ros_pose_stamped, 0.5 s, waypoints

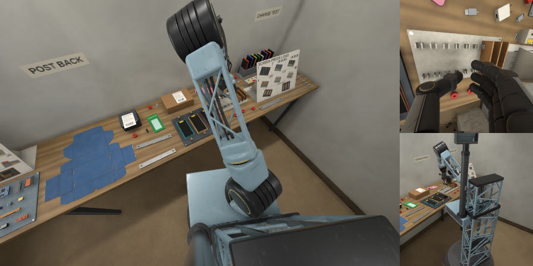R 750 -126 108, 13 -34 -93, 33 -87 37, 17, tips 0 -20 175, 30 19 178, 0 20 177, -30 18 178. Base. Camera 8 194 805, 52 -7 -85, -14 -99 0
pose: {position: {x: 0.7505, y: -0.1255, z: 0.1080}, orientation: {x: 0.966, y: 0.179, z: 0.034, w: 0.184}}
gripper: {position: 0.0166}
thumb: {thumb_x: 0.0000, thumb_y: -0.0199, thumb_z: 0.1748}
index: {index_x: 0.0303, index_y: 0.0185, index_z: 0.1777}
middle: {middle_x: 0.0000, middle_y: 0.0201, middle_z: 0.1775}
ring: {ring_x: -0.0303, ring_y: 0.0185, ring_z: 0.1777}
base: {forward: 0.0000, left: 0.0000, turn_left: 0.000}

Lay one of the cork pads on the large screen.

pose: {position: {x: 0.7972, y: -0.2067, z: 0.0964}, orientation: {x: 0.967, y: 0.179, z: 0.035, w: 0.179}}
gripper: {position: 0.0138}
thumb: {thumb_x: 0.0000, thumb_y: -0.0166, thumb_z: 0.1739}
index: {index_x: 0.0303, index_y: 0.0171, index_z: 0.1777}
middle: {middle_x: 0.0000, middle_y: 0.0184, middle_z: 0.1775}
ring: {ring_x: -0.0303, ring_y: 0.0170, ring_z: 0.1777}
